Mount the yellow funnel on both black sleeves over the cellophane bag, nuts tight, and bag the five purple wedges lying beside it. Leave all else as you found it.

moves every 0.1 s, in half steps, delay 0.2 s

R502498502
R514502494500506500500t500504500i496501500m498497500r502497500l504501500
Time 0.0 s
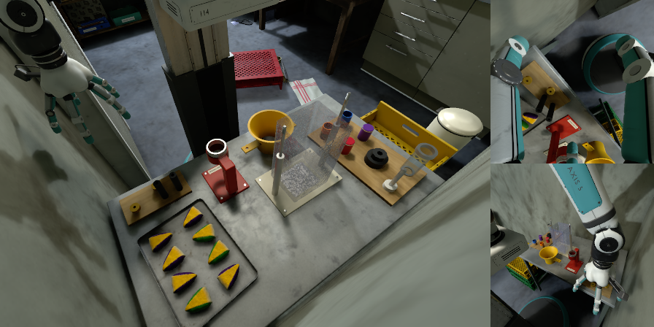C554 R395603368500600500584500555158t500410647i585472647m553573647r447573647l415472647e434458415

R532506484500512500500t500507500i493502500m496494500r504494500l507502500
R554512472500520500500t500510500i491503500m494492500r506492500l509503500
R572516464500528500500t500510500i491503500m494492500r506492500l509503500
R584518458500532500500t500508500i490503500m494492500r506492500l510503500
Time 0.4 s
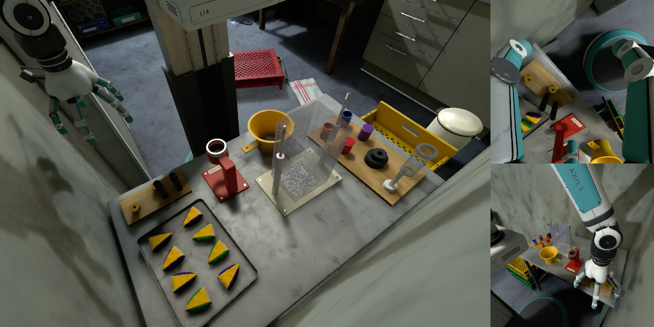C554 R400604366500600500587500549152t500416647i580474647m549568647r451568647l420474647e435458414

R588520456500534500500t500506500i490503500m494492500r506492500l510503500
R590522456500536500500t500505500i490504500m494491500r506491500l510504500
R588522456498536500500t500506500i490504500m494491500r506491500l510504500
R584526458498534500500t500507500i490504500m494491500r506491500l510504500
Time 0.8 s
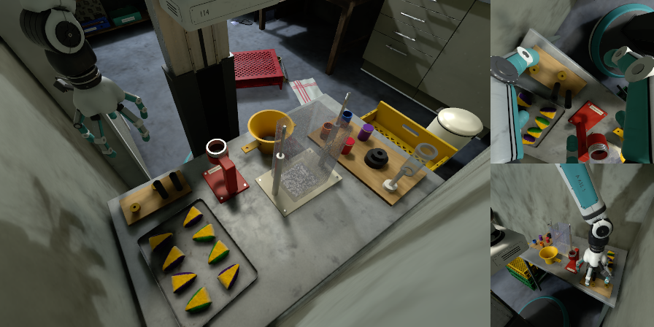C554 R418608356500600501596500526128t500426647i568478647m542558647r458558647l432478647e442460407

R580530462498532498500t500508500i489503500m493491500r507491500l510503500
R564536470498526498500t500508500i489503500m493491500r507491500l511503500
R542544480500518498500t500508500i489503500m493491500r507491500l511503500
R522548490t500508500i489504500m493491500r507491500l511504500
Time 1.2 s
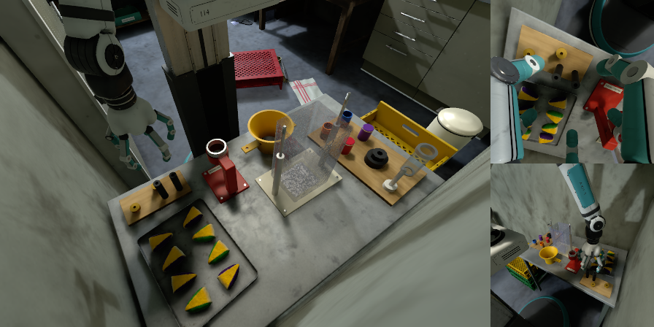C554 R436615347500600500600500502104t500435647i555482647m534547647r466547647l444482647e450464399

R508550498498502500500t500508500i489504500m493491500r507491500l511504500
R500536502t500509500i489504500m493490500r507490500l511504500
Rt500510500i489504500m493490500r507490500l511503500
R500500504t500511500i494502500m497495500r504495500
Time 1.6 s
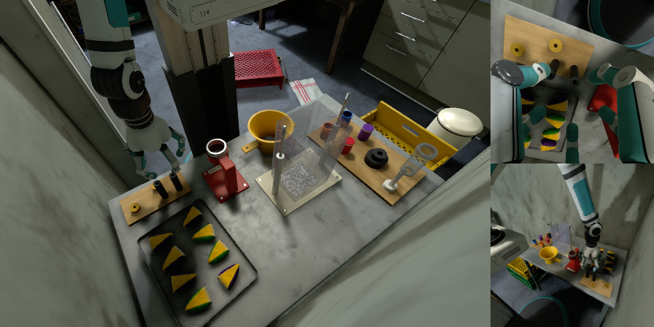C554 R440626345500600500600500496080t500446647i542486647m526536647r474536647l458486647e451471391

Rt500511499i494502499m497495499r503495499l506502499
R500498502t500511499i495501499m497496499r503496499l505502499
Rt500508500
Rt500507498i488504496m492490496r508490496l512504496
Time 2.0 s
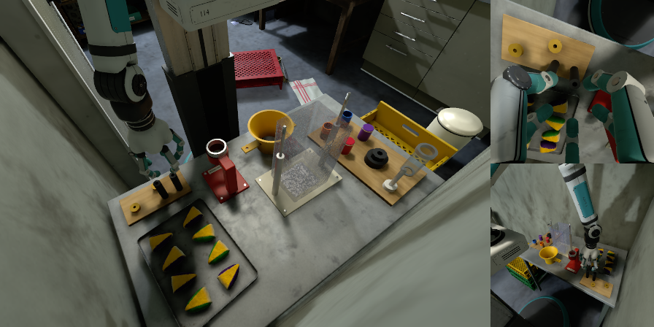C554 R440627345500600500600500496058t500459647i533489647m521528647r479528647l467489647e451473389

Rt500500501i499500500m499499500r500499500l501500500
R498496504t500502500l498499501
Rt500506498i495502498m497496498r503496498l505501498
R500498502t500515494i482506491m489484491r512484491l519506491
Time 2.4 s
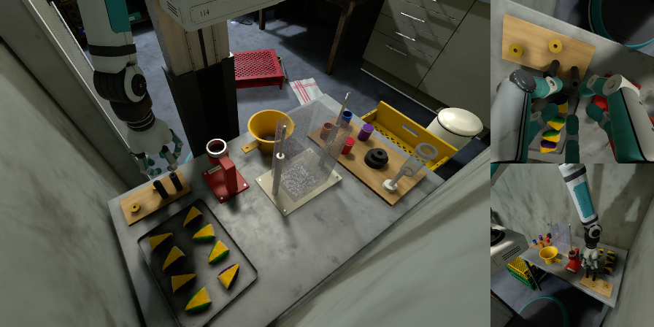C554 R440626345500600500600500496046t500465647i528491646m517524646r482524646l472491646e451472390

Rt500500501i501500500m501501500r500501500l499500500
R502502502i506498504m504505504r496506504l494498504
R504518504t500497503i506498505m504506505r496506505l493498505
R506538504t500505501i497501502m498498502r501498502l503501502
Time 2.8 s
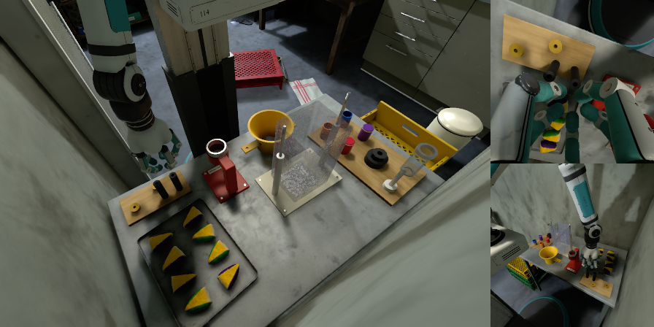C554 R440626345500600500600500496031t500472645i521493643m513518643r487518643l480493643e451472390

R506558504t500509500i492503501m495493501r505493501l508503501
R506568504t500510500i490503500m494491500r506491500l510503500
R502562502t500511500i495502500m497496500r503496500l505502500
R500546502t500505500i495502500m497496500r503496500l505502500
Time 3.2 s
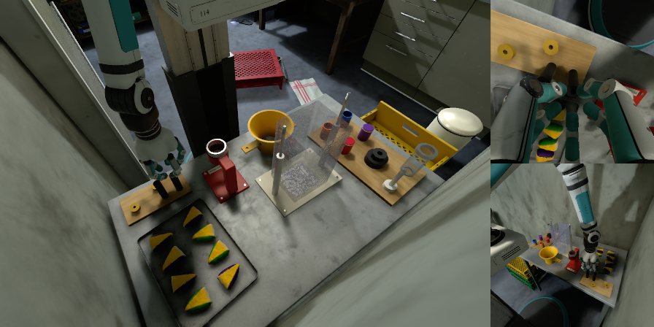C554 R441636346500600500600500496029t500476647i520493647m513518647r487518647l480493647e450478385

R500524504t500503500i499500500m499499500r501498500l502501500
Rt500508495i486504492m491488492r508488492l514505492
Rt500516490i476507484m485479483r514480484l523508484
R500498502t500515490i478507485r514482485
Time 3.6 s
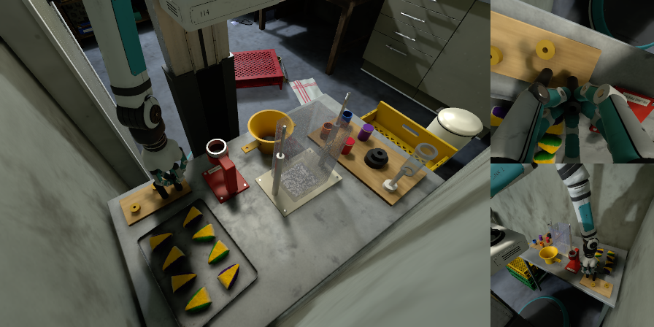C554 R441645346500600500600500496019t500483647i516495647m511514647r490514647l484495647e449486380

Rt500510494i484505490m489485490r510487491l516506490
Rt500510494i483505489m489485489r510487490l516507489
Rt500511493i481506488m488483487r511485489l518508488
Rt500512493m487483487
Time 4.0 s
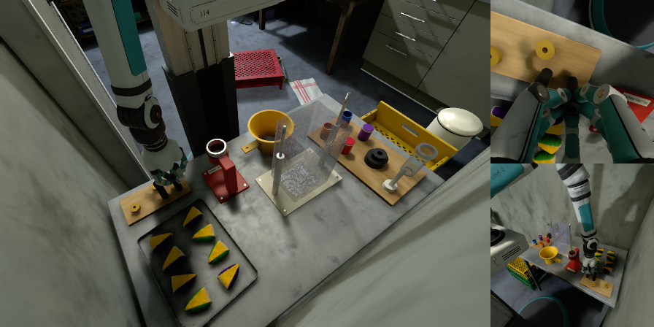C554 R441645346500600500600500496016t500484646i515496646m510513646r491513646l486495646e449486380

Ri480506487r512485488l519508487
Rm487482486r512484488
Rt500513493
hold
hold
R500498504
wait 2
R500494502
R500474502t500512493r512485488l518509487
R502448502
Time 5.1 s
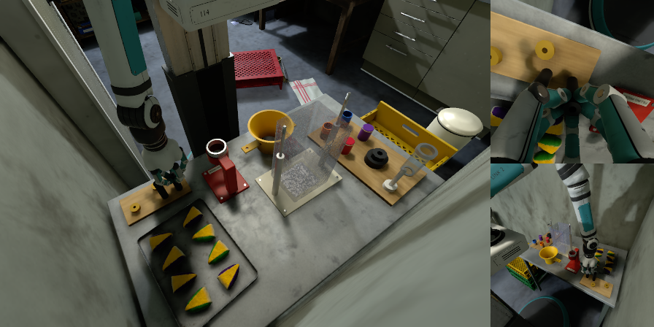C554 R441645346500600500600500496015t500484646i515496646m510513646r491512646l486495646e449486380

R506422502
R514406502
R528400502t500513492i479506485m486481485r512484487l520509486
R542402500500502500500t500515491i476507483m484479482r514481485l522510484
